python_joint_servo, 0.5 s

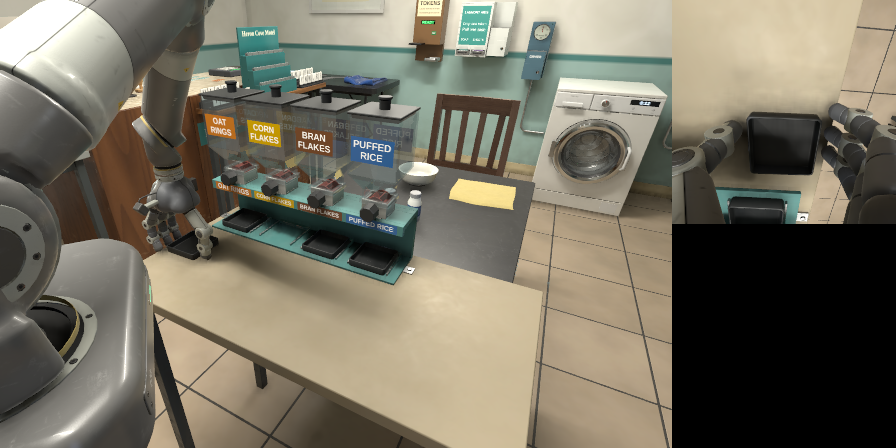R joints -50 57 36 94 -59 51 -35, 204 565 23, 0 0 -100, -62 78 0, 104, tips 0 -65 176, 30 62 178, 0 62 178, -30 63 178. Torso joints 756. Base. Camera 224 -300 512, 35 80 -48, 91 -40 0
arm.servo_j([-0.866, 1.001, 0.630, 1.645, -1.027, 0.895, -0.611])
arm.gripper.move(0.104)
arm.move_thumb(0.000, -0.065, 0.176)
arm.move_index(0.030, 0.062, 0.178)
arm.move_middle(0.000, 0.062, 0.178)
arm.move_ring(-0.030, 0.063, 0.178)
torso.move(0.756)
base.move(0.000, 0.000, 0.000)

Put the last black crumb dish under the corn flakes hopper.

arm.gripper.move(0.068)
arm.move_thumb(0.000, -0.036, 0.173)
arm.move_index(0.030, 0.046, 0.178)
arm.move_middle(0.000, 0.047, 0.178)
arm.move_ring(-0.030, 0.046, 0.178)
